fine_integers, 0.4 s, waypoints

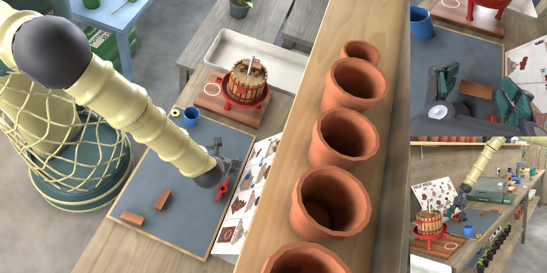R 807 32 48, -6 66 -75, 100 9 0, 86. Base. Camera 962 -488 1010, -22 49 -84, 86 51 8
80657,3210,4801,-17078,-18711,-6464,8618,0,0,0

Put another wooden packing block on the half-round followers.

80664,3195,4807,-17084,-18709,-6463,4519,7,1,-1
